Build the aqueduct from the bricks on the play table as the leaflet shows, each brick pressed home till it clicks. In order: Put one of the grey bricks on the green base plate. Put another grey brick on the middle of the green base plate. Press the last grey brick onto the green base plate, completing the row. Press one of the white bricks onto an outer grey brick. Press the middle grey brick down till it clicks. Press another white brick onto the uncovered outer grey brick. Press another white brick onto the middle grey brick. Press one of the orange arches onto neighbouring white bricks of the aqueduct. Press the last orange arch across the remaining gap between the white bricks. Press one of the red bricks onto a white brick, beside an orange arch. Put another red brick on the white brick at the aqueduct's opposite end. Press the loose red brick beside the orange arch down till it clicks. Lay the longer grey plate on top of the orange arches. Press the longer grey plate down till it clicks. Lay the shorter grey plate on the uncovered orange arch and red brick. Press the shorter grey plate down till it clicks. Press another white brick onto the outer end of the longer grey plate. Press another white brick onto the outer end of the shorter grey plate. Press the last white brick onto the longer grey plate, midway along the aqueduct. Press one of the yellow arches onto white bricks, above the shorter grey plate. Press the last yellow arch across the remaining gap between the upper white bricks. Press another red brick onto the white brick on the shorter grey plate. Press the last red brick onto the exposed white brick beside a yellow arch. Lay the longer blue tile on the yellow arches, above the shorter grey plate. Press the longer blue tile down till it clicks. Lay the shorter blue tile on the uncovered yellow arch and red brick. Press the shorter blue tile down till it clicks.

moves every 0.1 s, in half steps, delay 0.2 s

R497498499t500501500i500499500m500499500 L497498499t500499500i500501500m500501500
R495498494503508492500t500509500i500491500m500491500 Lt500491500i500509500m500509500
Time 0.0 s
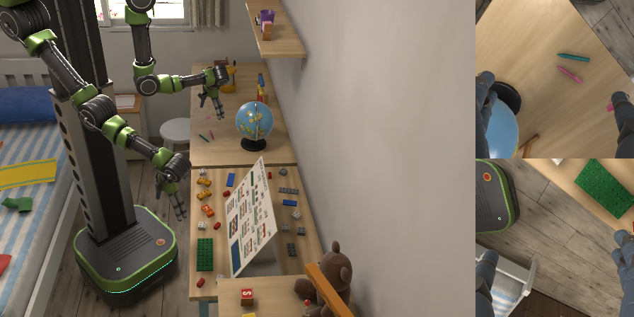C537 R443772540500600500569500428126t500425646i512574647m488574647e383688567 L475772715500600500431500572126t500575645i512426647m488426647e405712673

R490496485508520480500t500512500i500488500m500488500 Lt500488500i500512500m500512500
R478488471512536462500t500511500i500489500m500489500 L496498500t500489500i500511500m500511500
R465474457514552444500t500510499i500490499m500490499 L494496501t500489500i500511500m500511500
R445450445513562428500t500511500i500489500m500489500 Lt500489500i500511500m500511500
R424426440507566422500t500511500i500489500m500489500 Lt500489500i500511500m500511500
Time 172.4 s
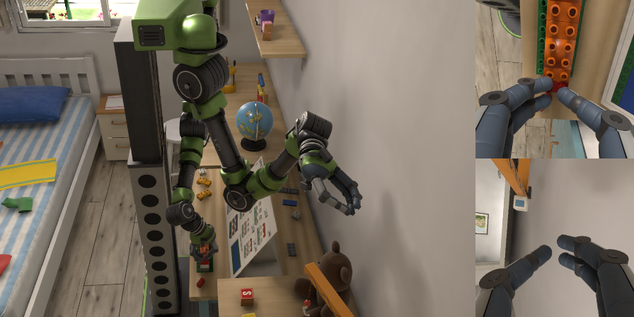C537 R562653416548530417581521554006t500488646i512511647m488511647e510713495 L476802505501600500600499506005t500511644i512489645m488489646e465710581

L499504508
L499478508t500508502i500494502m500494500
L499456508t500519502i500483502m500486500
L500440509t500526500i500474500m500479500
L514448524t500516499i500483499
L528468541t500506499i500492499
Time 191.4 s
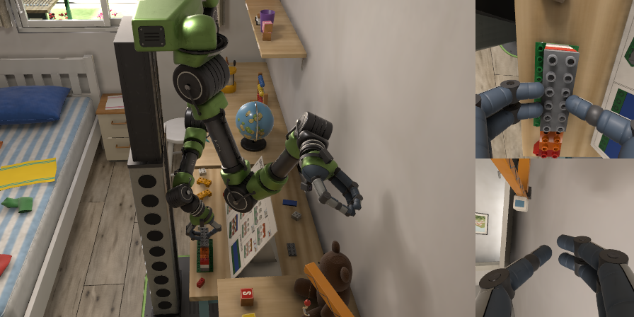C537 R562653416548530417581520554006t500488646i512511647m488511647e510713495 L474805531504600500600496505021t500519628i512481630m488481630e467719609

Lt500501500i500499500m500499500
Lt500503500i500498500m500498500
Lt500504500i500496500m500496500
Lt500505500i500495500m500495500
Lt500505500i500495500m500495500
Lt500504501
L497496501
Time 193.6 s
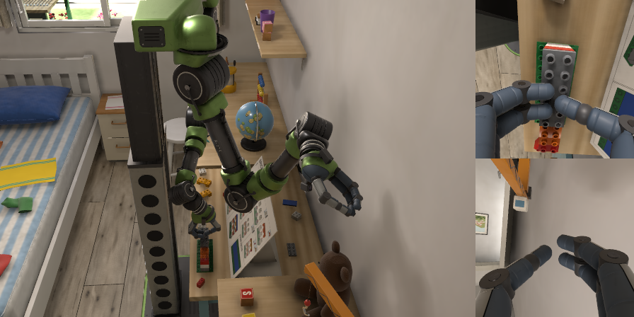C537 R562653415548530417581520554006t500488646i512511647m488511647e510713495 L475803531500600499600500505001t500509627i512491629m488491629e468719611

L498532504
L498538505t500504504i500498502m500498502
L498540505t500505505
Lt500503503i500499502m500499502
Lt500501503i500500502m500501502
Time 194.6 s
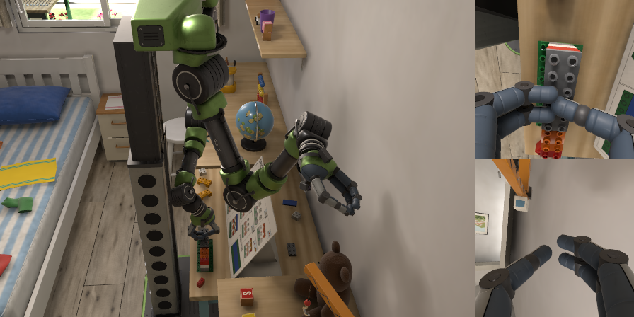C537 R562653416548530417581520554006t500488646i512511647m488511647e510713495 L474806531500600498600500505000t500506623i512494624m488494624e468719610

Rt500482505i500518505m500518505
Rt500462505i500540505m500540505 L506526507
Rt500449500i500547501m500547501
Rt500454495i500546495m500546495
Rt500471494
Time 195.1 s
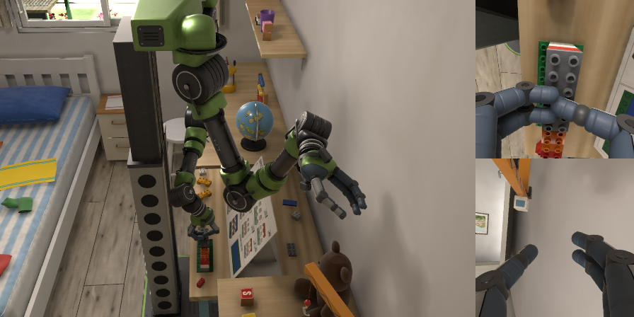C537 R562653416548530417581520554056t500463651i512537653m488536653e510713495 L474806530500600498600500505000t500505623i512495623m488495623e468719610

hold
hold
hold
R502510510505498502500t500508500i500493500m500493500 L506502507t500503503m500498505
R502522521513496506500t500512500i500489500m500489500 L508476508t500503504i500497506m500497506
R502532534518496508500t500511500i500489500m500489500 L509454515502496501500t500503504
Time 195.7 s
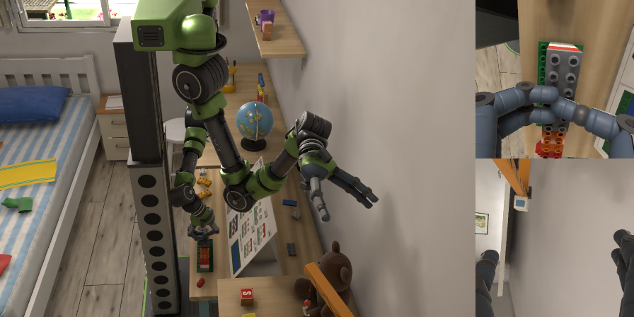C537 R562653416548530417581520554126t500426646i512573647m488573647e510713495 L474806530500600498600500505000t500505623i512495623m488495623e468719610

R501536542519494511500t500511499i500490499m500490499 L509440524502488501500
R499542552523492512500t500511499i500490499m500490499 L518442554498464504500t500505503i500496502m500496502
R496548559525490513500t500511500i500490500m500490500 L530454590496438505500t500504502
R496556564526490516500t500512500i500489500m500488500 L543464620495416507500
R498560565526488516500t500513495i500488497m500488497 L549472636493406506500i500499501
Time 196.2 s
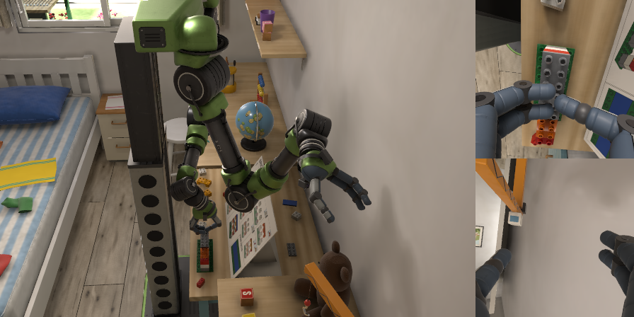C537 R563660422548541423578519559097t500443645i512557647m488557647e510713496 L476798534499600499599501512000t500509628i512492629m488492629e469720615

R501564566524488515500t500512491i500489494m500488493 L551476641492402508500
R499564567524488515500t500507494i500493495m500494496 L552478643491400505500
R498566569521486516500t500504495i500495493m500495493 L551478643489398504500
R498566569520486515500t500504499i500497499m500497499 L551478643488398501500
R498566569520484515500t500501498i500498496m500498496 L551478643488398501500
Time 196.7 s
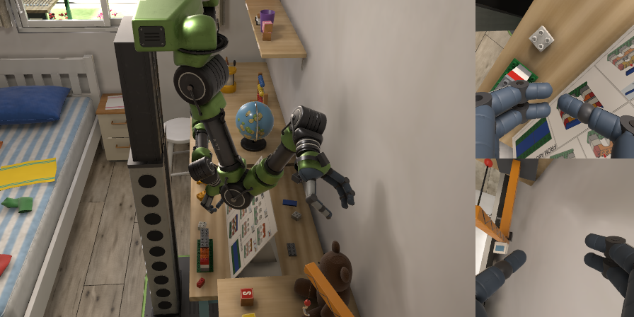C537 R563672435549559436572515568062t500461639i512540642m488539642e506715501 L486792560497600492572508569006t500512629i512489631m488489630e468719637

R498566569518486514500t500503499i500498500m500498500 L549478642489400500500
R499566567516484514500t500498500i500501500m500501500 L546480634488404497500
R499568567516484514500t500498500i500500499m500501499 L542482623489412495500
R500568565514484513500 L537484608492422494500
R500568565514486513500 L533486593494432493500
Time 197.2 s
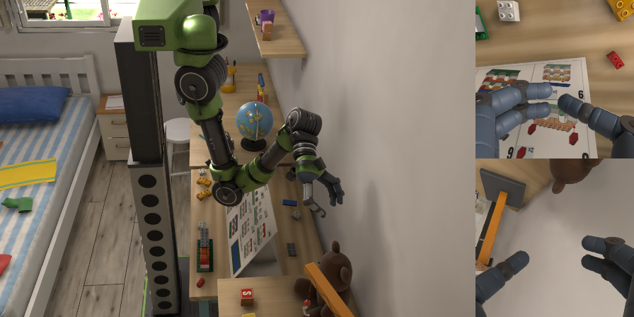C537 R563686449548571449563513577056t500464636i512537639m488536639e498718507 L497787589505598483509516598006t500512629i512489631m488489630e452713655

R500570565514486513500 L532490582496438494500
R500570565514484513500 L532490575494442493500
R500570565511484514500 L532490582495440491500
R500570564511484514500 L535488588494434489500
R500570564510486513500 L538488593493430486500
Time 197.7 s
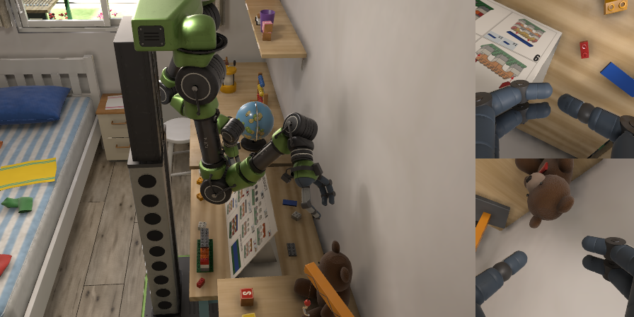C537 R563699462546579460554511583058t500462637i512536637m488537637e488719511 L504785607516597483466522591006t500512629i512489631m488489630e431708648

R501568562510486511500 L538490593494430484500
R502562555509488510500 L532492580496438485500
R500558548509488510500 L524494563498452486500
R501554547509488510500 L515496540498470490500
R500552544507490510500
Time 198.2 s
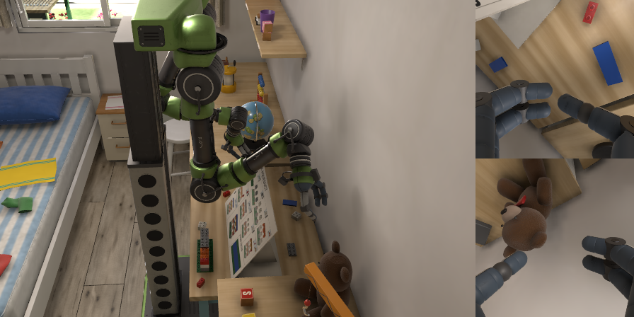C537 R564715476542586471543509590058t500462637i512536637m488537637e479720513 L513782626532594489428532562006t500512629i512489631m488489630e423708625

R500552544507490510500
R500554544507490510500
R502560545506490511500 L500498500
R503564547506490511500
R504576550507488514500
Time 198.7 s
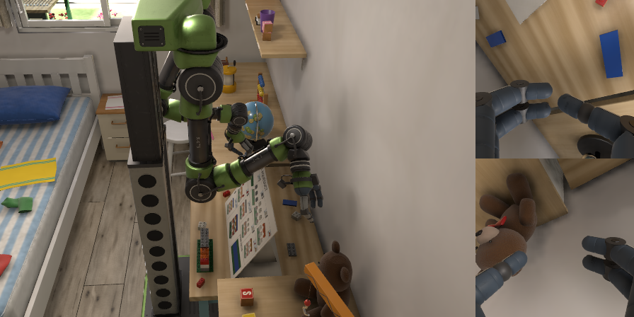C537 R564726486537590478536508593058t500462637i512536637m488537637e475720513 L515782631537593493422535552006t500512629i512489631m488489630e423708619

R505588557511488516500
R507606564511486520500
R507618569512484523500
R506628570511484525500
R504628570511484525500
